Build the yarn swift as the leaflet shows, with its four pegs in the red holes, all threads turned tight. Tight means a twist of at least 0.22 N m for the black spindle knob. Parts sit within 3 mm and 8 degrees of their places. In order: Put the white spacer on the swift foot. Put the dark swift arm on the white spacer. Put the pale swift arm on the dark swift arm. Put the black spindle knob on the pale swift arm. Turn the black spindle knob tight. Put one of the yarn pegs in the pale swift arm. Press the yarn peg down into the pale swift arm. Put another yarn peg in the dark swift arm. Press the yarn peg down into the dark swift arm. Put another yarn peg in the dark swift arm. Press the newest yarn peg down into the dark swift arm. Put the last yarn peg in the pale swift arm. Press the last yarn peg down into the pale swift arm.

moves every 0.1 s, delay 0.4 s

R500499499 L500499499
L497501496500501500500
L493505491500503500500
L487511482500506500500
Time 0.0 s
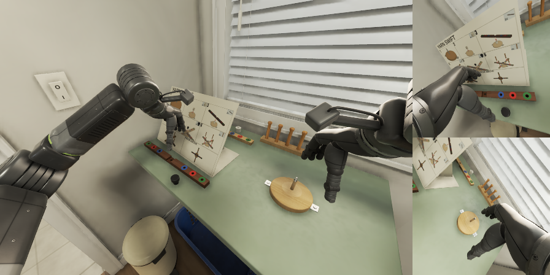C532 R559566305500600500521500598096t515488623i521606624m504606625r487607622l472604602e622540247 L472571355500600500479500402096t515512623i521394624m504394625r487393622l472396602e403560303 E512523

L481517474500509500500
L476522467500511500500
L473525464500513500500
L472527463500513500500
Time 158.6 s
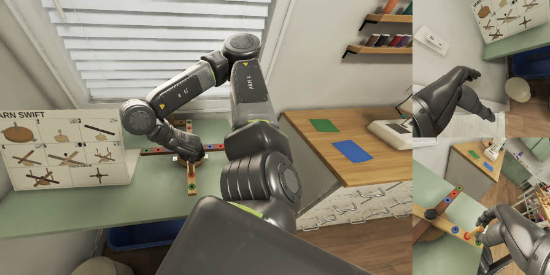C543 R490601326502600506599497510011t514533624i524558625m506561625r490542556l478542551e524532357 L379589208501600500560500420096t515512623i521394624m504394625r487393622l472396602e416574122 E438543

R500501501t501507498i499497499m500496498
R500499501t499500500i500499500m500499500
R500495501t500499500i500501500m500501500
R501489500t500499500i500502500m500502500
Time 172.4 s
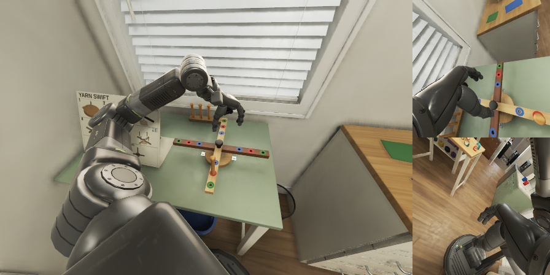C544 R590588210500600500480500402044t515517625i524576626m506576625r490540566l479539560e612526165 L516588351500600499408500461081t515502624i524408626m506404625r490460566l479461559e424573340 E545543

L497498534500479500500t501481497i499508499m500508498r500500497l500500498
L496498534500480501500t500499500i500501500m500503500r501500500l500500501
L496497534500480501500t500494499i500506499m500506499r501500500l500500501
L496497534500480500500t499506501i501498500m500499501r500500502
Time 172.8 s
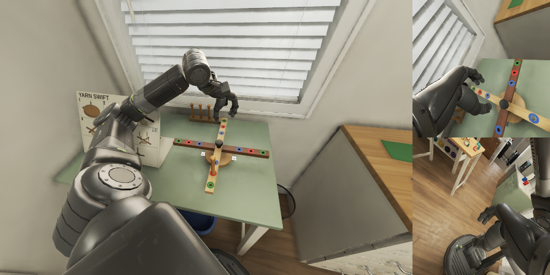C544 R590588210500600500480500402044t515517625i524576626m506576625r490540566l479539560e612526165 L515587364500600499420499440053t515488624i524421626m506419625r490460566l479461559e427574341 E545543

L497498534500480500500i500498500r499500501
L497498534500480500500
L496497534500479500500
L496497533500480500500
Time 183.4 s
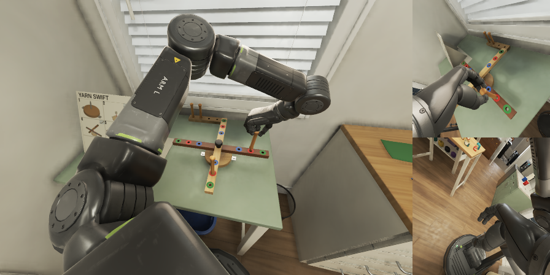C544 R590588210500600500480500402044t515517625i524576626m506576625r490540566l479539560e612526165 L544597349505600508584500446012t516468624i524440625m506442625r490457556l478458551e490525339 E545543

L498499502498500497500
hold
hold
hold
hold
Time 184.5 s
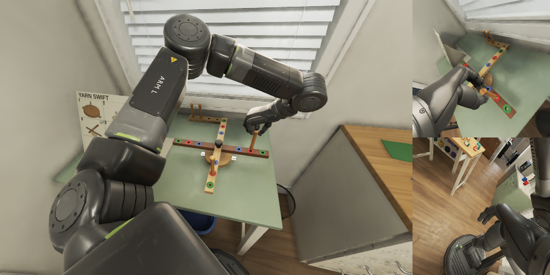C544 R590588210500600500480500402044t515517625i524576626m506576625r490540566l479539560e612526165 L544597350507600506584497446012t516468624i524440625m506442625r490457556l478458551e488525340 E545543

L500500499
L500500500
L500500501
L499500501
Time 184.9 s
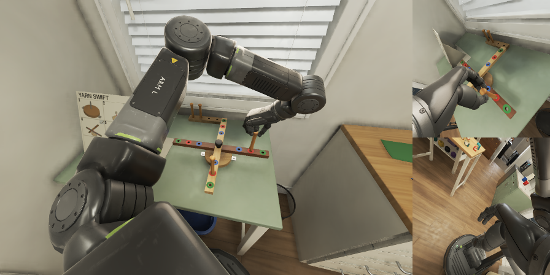C544 R590588210500600500480500402044t515517625i524576626m506576625r490540566l479539560e612526165 L544598350507600506584497446012t516468624i524440625m506442625r490457556l478458551e488525340 E545543

L498501500
hold
hold
hold
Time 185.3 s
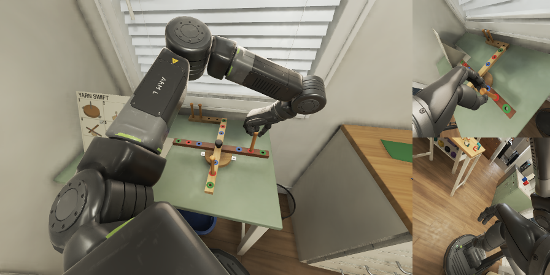C544 R590588210500600500480500402044t515517625i524576626m506576625r490540566l479539560e612526165 L544598350507600506584497446012t515468624i524440625m507441625r490457556l478458551e489526340 E545543

L499498500
L499497500
L499496500
L499494500
hold
L499497499
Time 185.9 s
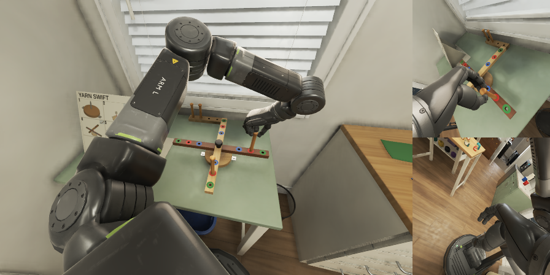C544 R590588210500600500480500402044t515517625i524576626m506576625r490540566l479539560e612526165 L544599350507600506584497446012t515468624i524440625m507441625r490457556l478458551e489526340 E545543

hold
hold
hold
L500499500500500502500
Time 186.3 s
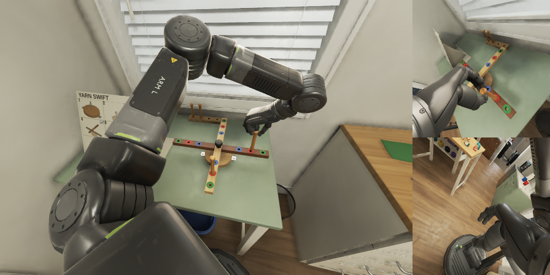C544 R590588210500600500480500402044t515517625i524576626m506576625r490540566l479539560e612526165 L544597350507600506584497446012t515468624i524440625m507441625r490457556l478458551e488525340 E545543

L500498500501500503500t501485495m499508497
L500499500501500503500
hold
hold
hold
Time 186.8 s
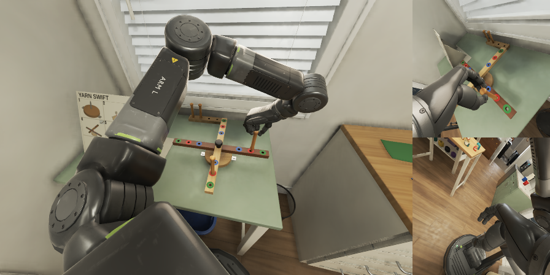C544 R590588210500600500480500402044t515517625i524576626m506576625r490540566l479539560e612526165 L544597350506600506584498446012t515468624i524440625m507441625r490457556l478458551e489525340 E545543

L498498500500500501500
hold
hold
hold
L499501500
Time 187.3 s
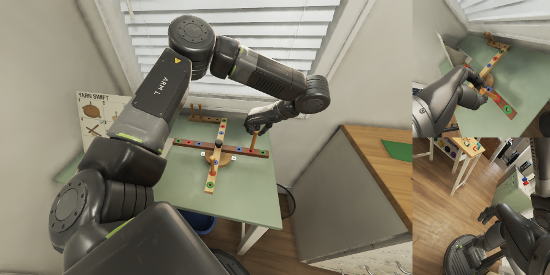C544 R590588210500600500480500402044t515517625i524576626m506576625r490540566l479539560e612526165 L544597350504600507584500446012t515468624i524440625m506441626r490457556l478458551e490525339 E545543

L498502500
L498502500
L498501499
L499501499
L500501500
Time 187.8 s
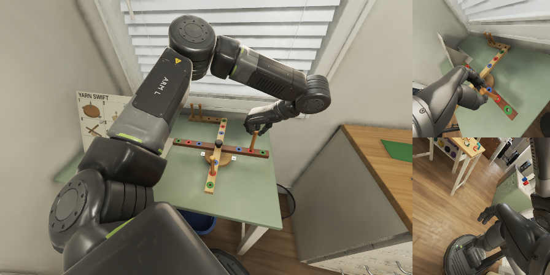C544 R590588210500600500480500402044t515517625i524576626m506576625r490540566l479539560e612526165 L544597350503600507584501446012t515468624i524440625m506441626r490457556l478458551e491525339 E545543

L500500501t502485495i498508497
L499500501
L498500501
L497500500t501490497i498506498m500506497
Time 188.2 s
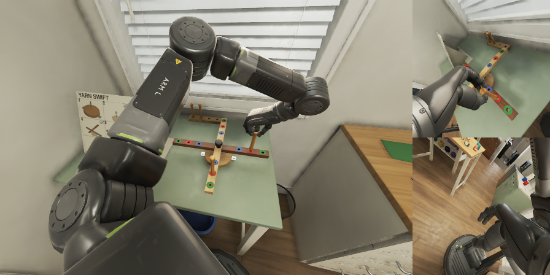C544 R590588210500600500480500402044t515517625i524576626m506576625r490540566l479539560e612526165 L544598350503600507584501446012t515468624i524440625m506441626r490457556l478458551e491526339 E545543

hold
L499500499
Lm499505498
hold
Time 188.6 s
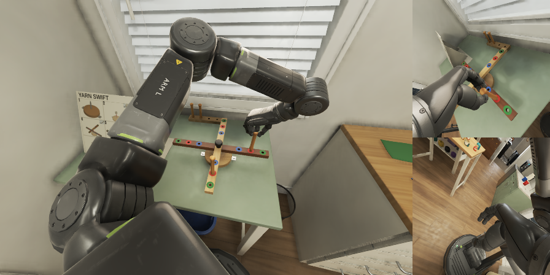C544 R590588210500600500480500402044t515517625i524576626m506576625r490540566l479539560e612526165 L544598350503600507584501446012t516468624i524440625m506441626r490457556l478458551e491526340 E545543

hold
L499501500
L499503500
L499505500t500488497m500506498
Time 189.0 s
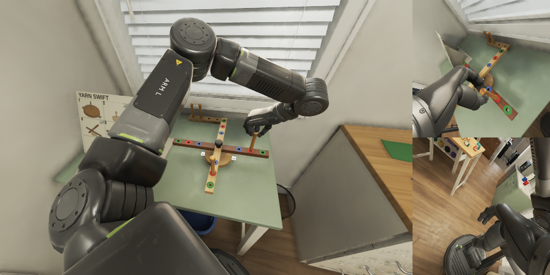C544 R590588210500600500480500402044t515517625i524576626m506576625r490540566l479539560e612526165 L544599350503600507584501446012t516468624i523440625m506442625r490457556l478458551e491526340 E545543

L499506500t500487497i499507498
L499506500500500501500t500485496i499508498m500507497
L499505500t500484495
Li499508497
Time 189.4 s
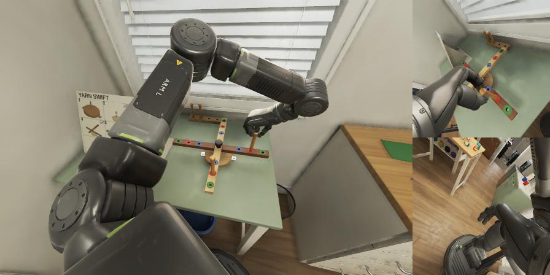C544 R590588210500600500480500402044t515517625i524576626m506576625r490540566l479539560e612526165 L544599350503600507584501446012t516468624i523440625m506442625r490457556l478458551e491526340 E545543

L499504500500500500500
hold
hold
hold
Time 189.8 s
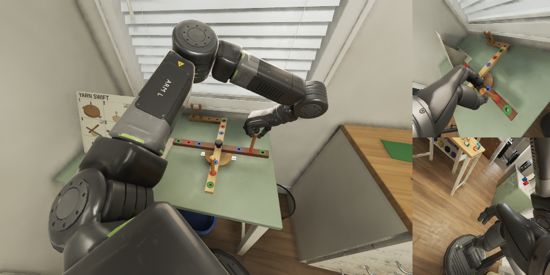C544 R590588210500600500480500402044t515517625i524576626m506576625r490540566l479539560e612526165 L544600350502600507584502446012t516468624i524440625m506442625r490457556l478458551e492527340 E545543

L498502501t500492498i499504499m500504499
L498500501t500501500i500501500m500501500
L499495500i500499500m500499500
L499490500t500501500i500498500m500498500
L499486500t500501500i500498500m500497500
L499485499t500502500i500497500m500497500
L499489499t500505500i500496500m500493500r500500503l501502502
Lt500503500i500496500r500501504l500501503e500495498
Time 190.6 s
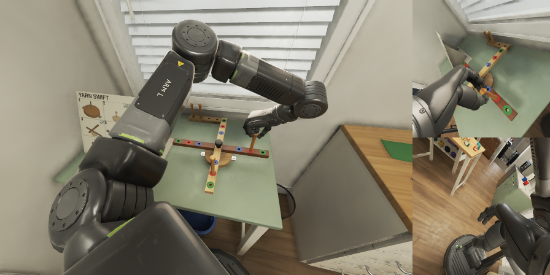C544 R590588210500600500480500402044t515517625i524576626m506576625r490540566l479539560e612526165 L544600350502600507584502446014t515470624i524439625m506441626r490457556l478458551e492527340 E545543

Lr501503505l501502506
Lr500502505l500501504
Li500499500r500500504
Lm500500499r500499503l500500502
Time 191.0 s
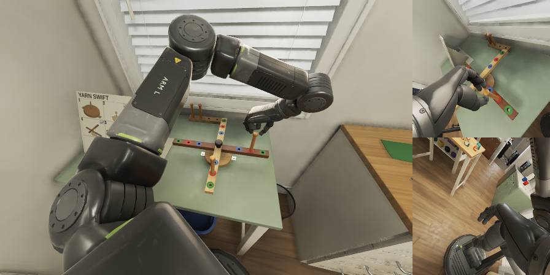C544 R590588210500600500480500402044t515517625i524576626m506576625r490540566l479539560e612526165 L544595350502600507584502446021t515472624i524436625m506437626r490457557l478458551e491525339 E545543

Lt500497500i500503500m500504499r500500503l501501503
Lt500495500i500505500m500506500
Lm500505500
Lt500496500i500505500m500505500
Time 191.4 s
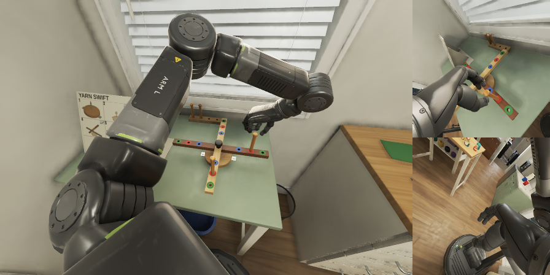C544 R590588210500600500480500402044t515517625i524576626m506576625r490540566l479539560e612526165 L544595350502600507584502446026t515474624i524433625m506432626r490460563l478460557e491524339 E545543

Lt500496500i500505500m500505500
Lt500496500i500505500m500505500
Lt500496500i499505500m500505500
Lt499496500i499505500m500505500
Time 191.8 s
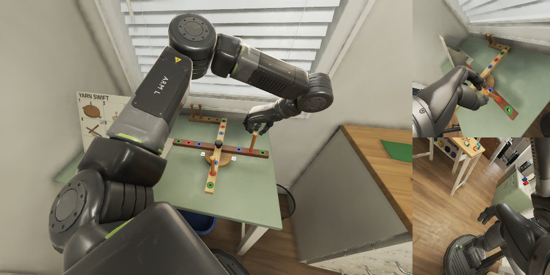C544 R590588210500600500480500402044t515517625i524576626m506576625r490540566l479539560e612526165 L544595350502600507584502446017t515470624i524437625m506438625r490460566l479461559e491524339 E545543

Lt499496500i500505500m500505500
Lt500495500i500505500m500505500
Lt500495500
L499501500t500495500
